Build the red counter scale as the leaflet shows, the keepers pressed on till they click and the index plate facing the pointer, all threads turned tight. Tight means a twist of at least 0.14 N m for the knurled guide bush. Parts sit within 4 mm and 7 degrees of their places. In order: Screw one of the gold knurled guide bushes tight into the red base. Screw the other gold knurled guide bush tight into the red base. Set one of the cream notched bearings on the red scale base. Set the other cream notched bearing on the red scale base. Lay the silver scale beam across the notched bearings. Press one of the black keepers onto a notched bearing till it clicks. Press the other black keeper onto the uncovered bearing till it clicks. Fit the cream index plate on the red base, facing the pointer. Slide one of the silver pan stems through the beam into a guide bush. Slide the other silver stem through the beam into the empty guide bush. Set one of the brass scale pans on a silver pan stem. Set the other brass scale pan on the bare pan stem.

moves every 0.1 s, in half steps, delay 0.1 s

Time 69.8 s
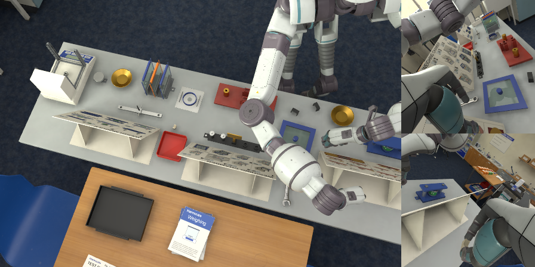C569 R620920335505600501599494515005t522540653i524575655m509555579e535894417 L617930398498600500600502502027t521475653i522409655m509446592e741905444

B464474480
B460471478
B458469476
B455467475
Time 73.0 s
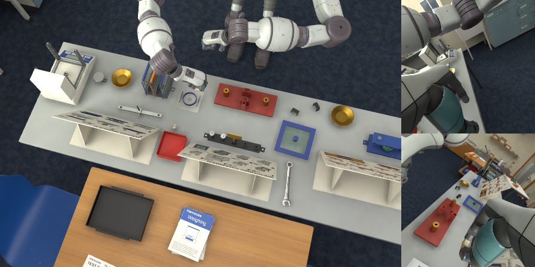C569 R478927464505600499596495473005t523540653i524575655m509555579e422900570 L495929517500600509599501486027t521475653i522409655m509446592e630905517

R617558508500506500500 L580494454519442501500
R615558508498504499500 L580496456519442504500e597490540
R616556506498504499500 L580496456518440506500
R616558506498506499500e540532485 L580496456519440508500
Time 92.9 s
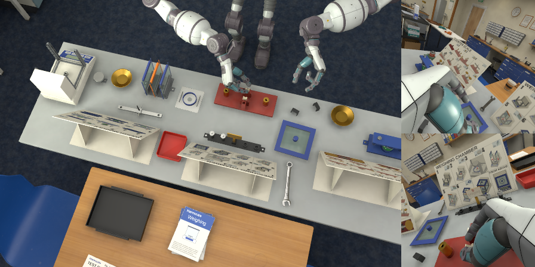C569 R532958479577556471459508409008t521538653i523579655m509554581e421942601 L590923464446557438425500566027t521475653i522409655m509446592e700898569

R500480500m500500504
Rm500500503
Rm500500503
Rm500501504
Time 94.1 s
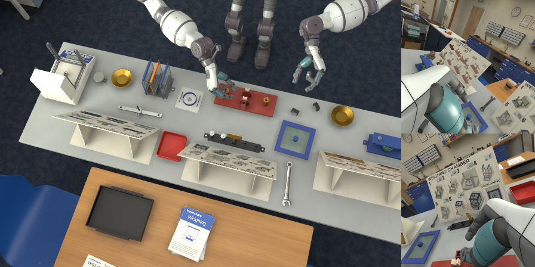C569 R511949467578556471460509409003t522541652i524576653m509554592e412929599 L590923464446557438425500566027t521475653i522409655m509446592e700898569

R388478450m500500501
R384482456502500501500
R383488464
R380490471e472458512
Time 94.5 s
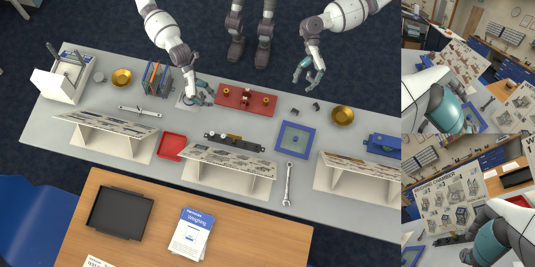C569 R487944457578556472460509409010t521537653i523579655m508554593e405916599 L590923464446557438425500566027t521475653i522409655m509446592e700898569

R379496477501500498500e475466514
R378498482e482480514
R377498483e490492515
R378500485e494498508
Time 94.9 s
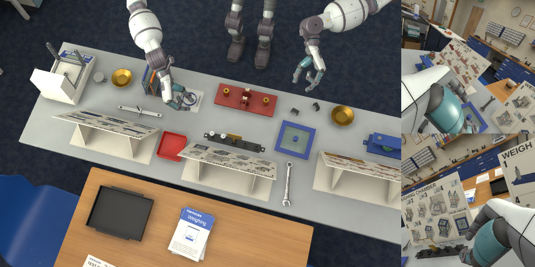C569 R460943452578556472460510409010t521537653i523579655m508554593e400909602 L590923464446557438425500566027t521475653i522409655m509446592e700898569

R380504486
R379512490502500501500
R381518498
R384534511
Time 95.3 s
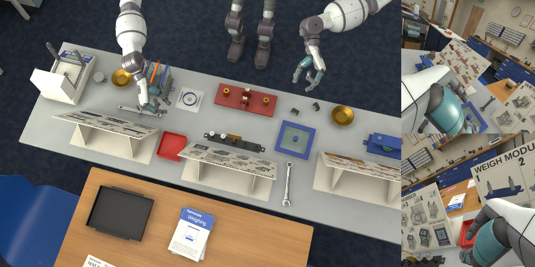C569 R433945449578556472460510409010t521537653i523579655m508554593e399910603 L590923464446557438425500566027t521475653i522409655m509446592e700898569

R391546523e502516511
R400558534e498518516
R405562540500500500500e500522517
R415568543
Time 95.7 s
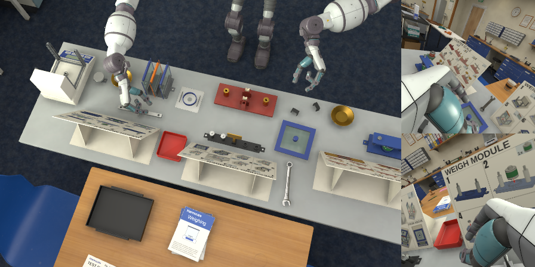C569 R410955455578557472460510409010t521537653i523579655m508554593e400914605 L590923464446557438425500566027t521475653i522409655m509446592e700898569

R427558537
R457552523
R481542509
R496524502
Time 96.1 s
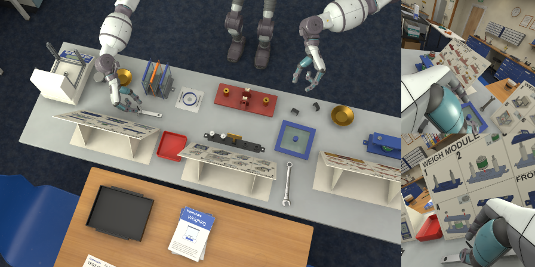C569 R396968462578556472460511409010t521537653i523579655m508554593e401919607 L590923464446557438425500566027t521475653i522409655m509446592e700898569

hold
R500500500
hold
R500502500t500502500i500499500
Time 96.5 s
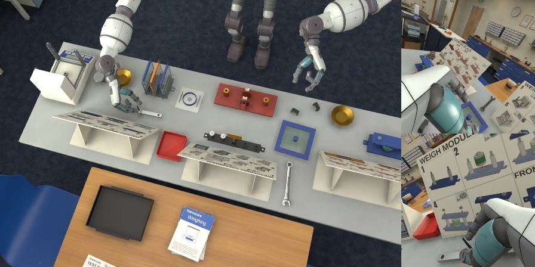C569 R396970462577557472460510409010t521537653i523579655m508554593e403921606 L590923464446557438425500566027t521475653i522409655m509446592e700898569

R501512498t500501500i500500501
R501522498t501507499i501494499m500500499
R500526500501500498500t500501500i500499500m500500501
R497524500t500502499i501497499m500500501
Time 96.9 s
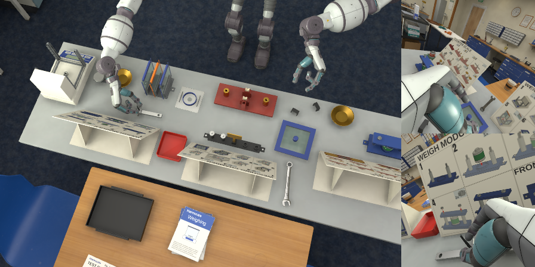C569 R396973462578557472460511409005t522540653i524576655m509554592e404922605 L590923464446557438425500566027t521475653i522409655m509446592e700898569

Rt500507498i501492498m500500498
R501504498t499500500i500499500m500500499
Rt500504499i500496499m500500498
Rt499496502i499505502m500500501
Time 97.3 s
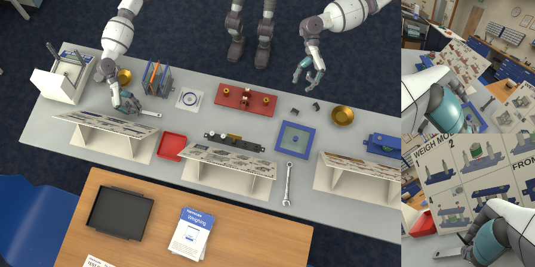C569 R396975461578556473460511409000t522543652i524572654m509554592e405923604 L590923464446557438425500566027t521475653i522409655m509446592e700898569

Ri500502501
Rt500501501i500499501
Rt500505500i500496500m500500501
Rt500506500i500495500
Rt500505500i501495500
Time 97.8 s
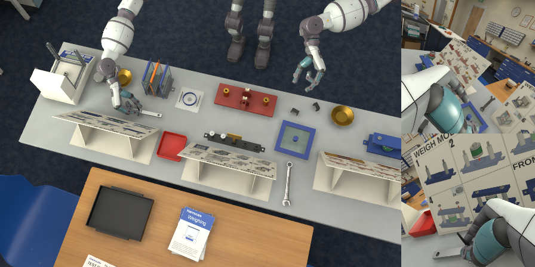C569 R396976461578557473460511409000t521543653i524572655m509554592e405923604 L590923464446557438425500566027t521475653i522409655m509446592e700898569

Rt500505500i501495500
Rt500505500i501495500
Rt500502499i500497499
Rt501506497i501493497m500500497
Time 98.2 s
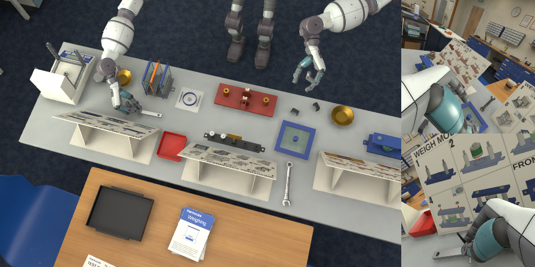C569 R396975461578557473460511409000t521548654i525568656m509554593e405923604 L590923464446557438425500566027t521475653i522409655m509446592e700898569

R502502501t501510496i502489495m500499496
Rt501511496
R499496502i502489496m500500496
R497480500m500500496
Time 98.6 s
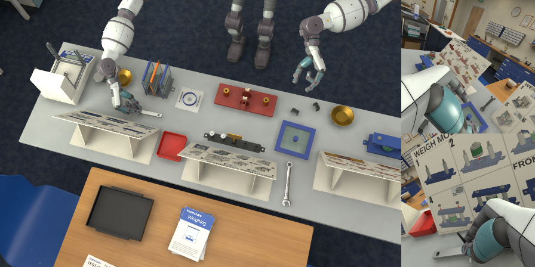C569 R396976461578557473460511409000t521549653i525567655m509554589e405923604 L590923464446557438425500566027t521475653i522409655m509446592e700898569

R498462499m500500496e483478510
R500444500t503510497m500500496
R499436502
R502432501m500500496
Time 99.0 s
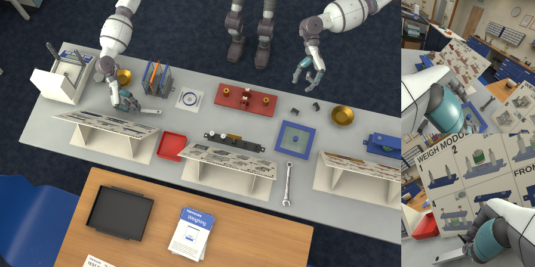C569 R396970462578557473460511409000t520550652i525567655m509554585e402920606 L590923464446557438425500566027t521475653i522409655m509446592e700898569

R509430501
R532420503500500500500t504509497m500501497
R555408505e467460536
R570402508e467454536
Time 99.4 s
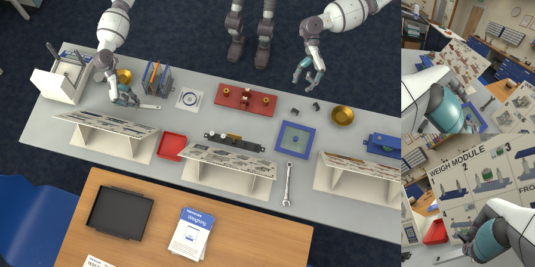C569 R399954462578557473460511409000t520550652i525567655m509554581e397914610 L590923464446557438425500566027t521475653i522409655m509446592e700898569

R575400509500502500500m500501499e472454529
R575400509e477456523
R577404509e481458513
R587416508e486462510
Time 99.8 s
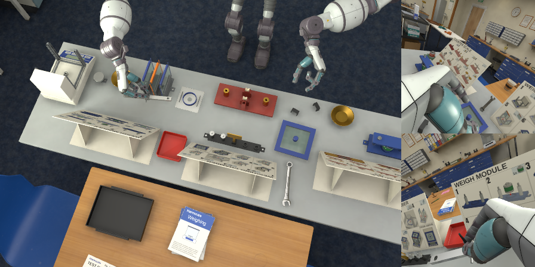C569 R415933463577557472459511410000t520550652i525567655m509556579e391904617 L590923464446557438425500566027t521475653i522409655m509446592e700898569

R597424508e490466503
R606440509e494474498
R614460512500502500500t505510497e499484492
R620476512e503490485
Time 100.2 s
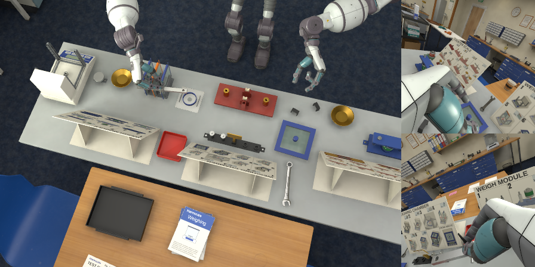C569 R436917465577557472459511410000t520550652i525567655m509556579e388897618 L590923464446557438425500566027t521475653i522409655m509446592e700898569

R622486511e508498479
R622496511e513506472
R622498511e516512467
R622498511498500499500e522518462
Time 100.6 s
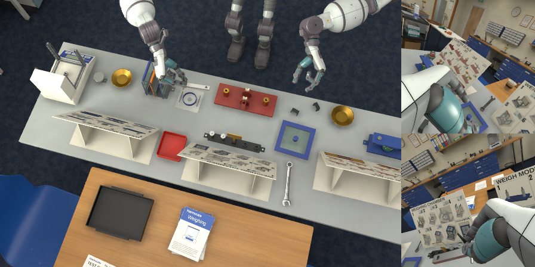C569 R463914468577557471458511410000t521549652i525567655m509556579e390896613 L590923464446557438425500566027t521475653i522409655m509446592e700898569

R624504512e526522457
R622512511500502500500e531528453
R620526512e538538451
R617538512e544546453
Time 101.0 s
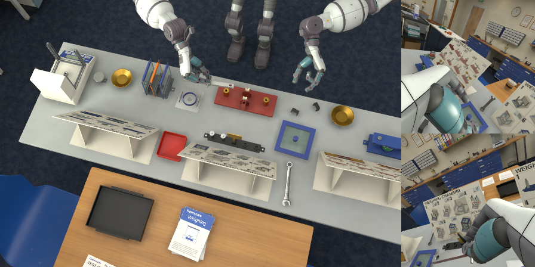C569 R490916470577557471457511410000t521549652i525567655m509556579e395901604 L590923464446557438425500566027t521475653i522409655m509446592e700898569

R612550511e549556456
R608558511e552560458
R603562510498502499500e554560462
R587568508e551560473
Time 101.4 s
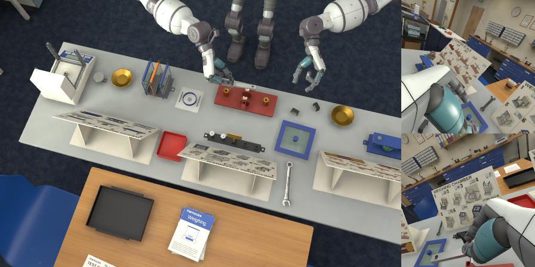C569 R515926472577557471457511410000t521549652i525567655m509556579e406912594 L590923464446557438425500566027t521475653i522409655m509446592e700898569

R569572507e546558484
R538570505e530548499
R512562504e517536510
R500552503e508526513
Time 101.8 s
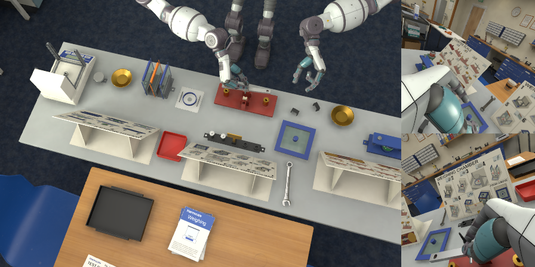C569 R530942473577557470457511411000t521549653i525567655m509556579e415925590 L590923464446557438425500566027t521475653i522409655m509446592e700898569

R500542503t506510497
R499522502
hold
hold
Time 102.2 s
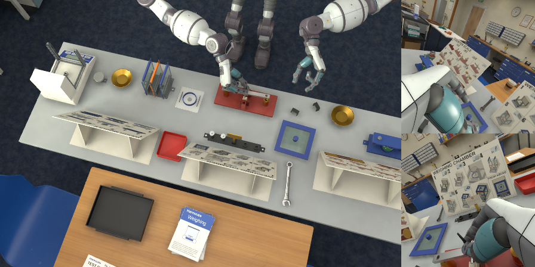C569 R530951474577556470457511411000t521549653i525567655m509556579e417929593 L590923464446557438425500566027t521475653i522409655m509446592e700898569

hold
hold
R500498500
R502500501
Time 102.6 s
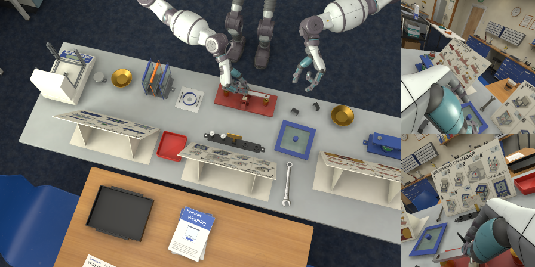C569 R530951474577556470456511411000t522549653i525567655m509556579e417929593 L590923464446557438425500566027t521475653i522409655m509446592e700898569

R502504501500502500500
R502508501498504499500
R502508501497504500500
R500508503
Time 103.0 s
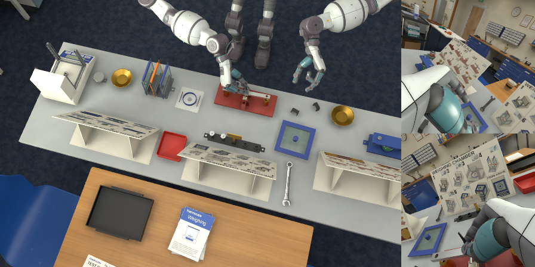C569 R530953474577556468455511411000t522549653i525567655m509556579e418931593 L590923464446557438425500566027t521475653i522409655m509446592e700898569

R500508503498502499500
R500508500
R500508500
R500506500
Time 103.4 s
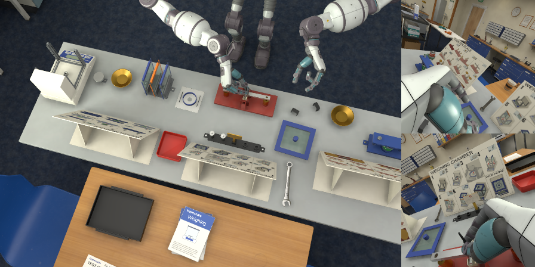C569 R530955474576556467454510412000t522549653i525567655m509556579e419934594 L590923464446557438425500566027t521475653i522409655m509446592e700898569

R499508502
R499508502
R500496500
hold
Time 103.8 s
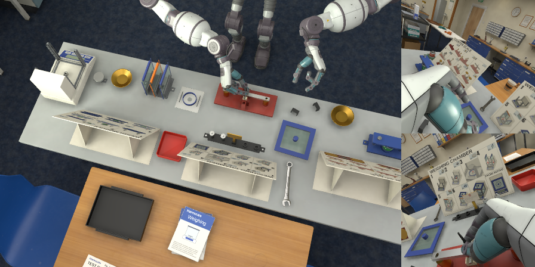C569 R530957474576556467454510412000t522549653i525567655m509556579e419935595 L590923464446557438425500566027t521475653i522409655m509446592e700898569

hold
hold
hold
hold
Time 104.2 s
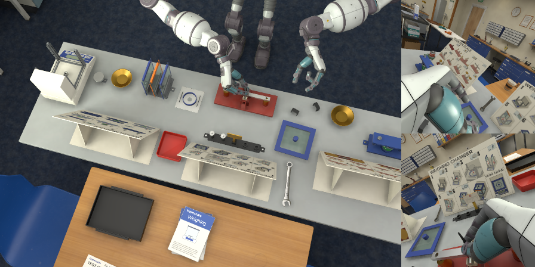C569 R530956474576556467454510412000t522549653i525567655m509556579e419934595 L590923464446557438425500566027t521475653i522409655m509446592e700898569

R499494502
R499490502
hold
hold
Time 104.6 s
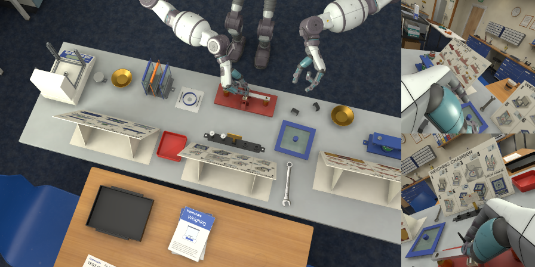C569 R530955474576556467454510412000t522549653i525567655m509556579e419934594 L590923464446557438425500566027t521475653i522409655m509446592e700898569

hold
R500496500502500501500
R500494500504498505500
R500494500503496507500
